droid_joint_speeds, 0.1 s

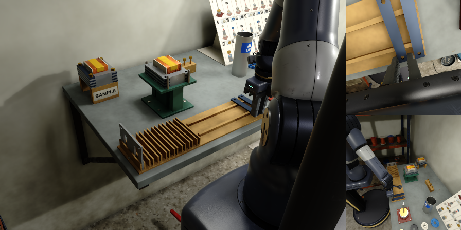R joints 43 43 102 2 34 -45, 356 -266 23, 3 0 -100, 1 -100 0, 18. Torso joints 525. Base. Camera -153 405 566, 67 -47 -58, -56 -83 1

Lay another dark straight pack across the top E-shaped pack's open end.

[-0.03, -0.27, 0.03, -0.01, 0.24, 0.05, 1.00, 0.000, 0.000, 0.000, 0.00]
